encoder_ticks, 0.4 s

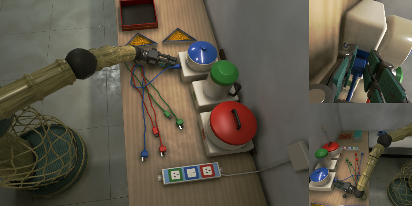R joints 89 -17 26 53 -133 -79 -134, 1008 74 51, 84 -53 -10, 8 -5 100, 23. Torso joints 695. Camera 661 -609 1092, 14 41 -90, 95 -32 1
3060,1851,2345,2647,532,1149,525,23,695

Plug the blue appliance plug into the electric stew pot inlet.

3059,1854,2338,2637,525,1174,522,0,694
